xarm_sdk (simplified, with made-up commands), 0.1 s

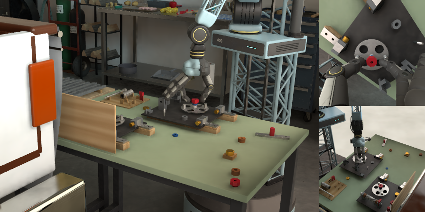R 513 151 83, 0 0 -100, 88 -48 0, 39, tips 0 -32 175, 30 125 157, 0 30 178, -30 125 157. Base. Camera 1804 1549 674, -59 -75 -32, -79 61 2
arm.set_servo_cartesian([512.8, 151.4, 83.4, -179.9, 0.0, 61.1])
arm.set_gripper_position(219)
arm.move_thumb(0.0, -32.2, 175.5)
arm.move_index(30.3, 124.6, 156.9)
arm.move_middle(0.0, 30.4, 177.7)
arm.move_ring(-30.3, 124.8, 156.9)
base.move(0.0, 0.0, 0.0)

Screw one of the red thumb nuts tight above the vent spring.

arm.set_servo_cartesian([512.9, 151.4, 83.7, -179.9, 0.0, 85.9])
arm.move_thumb(0.0, -32.7, 175.4)
arm.move_index(30.3, 124.2, 156.9)
arm.move_ring(-30.3, 124.2, 157.2)
